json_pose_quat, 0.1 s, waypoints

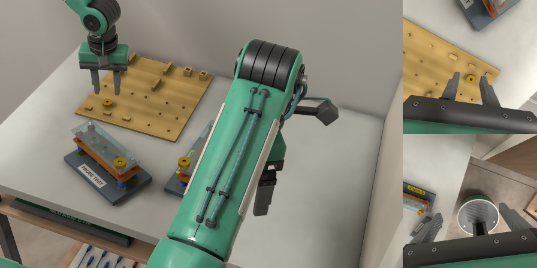R 578 11 301, 0 0 -100, 0 -100 0, 110. L 353 529 92, 0 0 -100, -98 18 0, 39. Base. Camera 384 -530 917, 14 72 -68, 99 -15 5
{"right": {"position": [0.578, 0.011, 0.301], "rotation": [0.001, 1.000, 0.000, -0.001], "gripper": 0.110}, "left": {"position": [0.353, 0.529, 0.092], "rotation": [0.002, 0.642, -0.767, -0.001], "gripper": 0.039}, "base": [0.000, 0.000, 0.000]}

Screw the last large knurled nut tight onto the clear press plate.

{"right": {"rotation": [0.001, 1.000, 0.000, 0.000]}, "left": {"position": [0.349, 0.564, 0.065], "rotation": [0.003, 0.650, -0.760, -0.002]}}
